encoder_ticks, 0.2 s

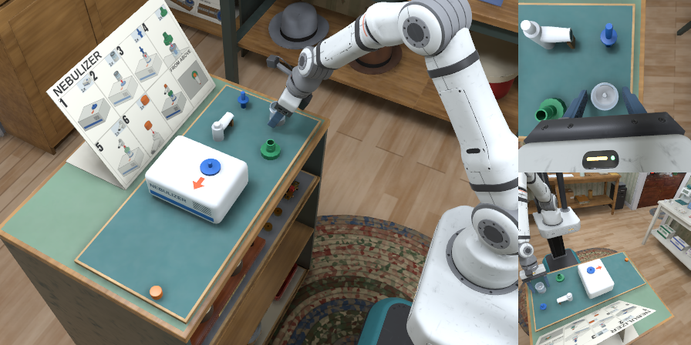R joints 25 37 104 33 19 124, 636 -226 43, 42 0 -91, 3 -100 1, 64. Torso joints 497. Camera 242 732 1105, 26 -56 -79, -91 -41 -1
2335,2469,3230,2424,2269,3454,64,497

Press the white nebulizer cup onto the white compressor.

2335,2469,3230,2422,2269,3455,24,497
